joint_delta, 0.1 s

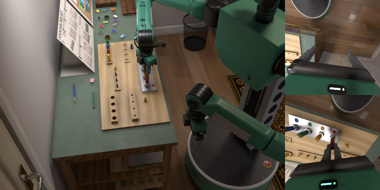R joints 90 71 -96 130 86 -86 57, 429 -314 131, -1 0 -100, -4 100 0, 11. L joints 90 43 -78 111 -85 101 -136, 531 179 244, 0 0 -100, 42 91 0, 110. Torso joints 592. Base. Camera 1037 690 1230, -34 -59 -73, -85 53 -4

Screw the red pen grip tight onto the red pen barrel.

R493499508498500493804489 B500500500
